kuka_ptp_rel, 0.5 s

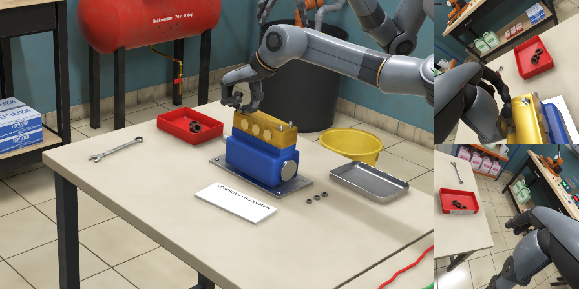R joints 9 10 -18 135 -2 -106 22, 479 -174 263, 0 0 -100, 100 0 0, 96, tips 17 -13 122, 29 106 123, 6 107 125, -18 107 121. L joints 27 54 -40 108 46 -56 20, 591 188 141, -1 0 -100, -88 48 0, 0, tips 18 -34 107, 25 -57 109, 6 -44 71, -13 -40 63. Torso joints 741. Base. Camera 634 1745 787, 0 -90 -43, -100 -3 5

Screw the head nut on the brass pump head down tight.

R: PTP_REL {A1 0.07, A2 -0.01, A3 -0.10, A4 -0.02, A5 -0.08, A6 -0.06, A7 0.06}
L: PTP_REL {A1 15.69, A2 -4.46, A3 -1.61, A4 -22.65, A5 45.62, A6 -16.60, A7 -73.47}
L: GRIP(0.0)
L: SET_thumb({thumb_x -2.2, thumb_y 13.8, thumb_z 7.6})
L: SET_index({index_x 1.0, index_y -15.1, index_z 11.3})
L: SET_middle({middle_x 0.0, middle_y -0.1, middle_z -0.4})
L: SET_ring({ring_x -0.1, ring_y 0.0, ring_z -0.4})
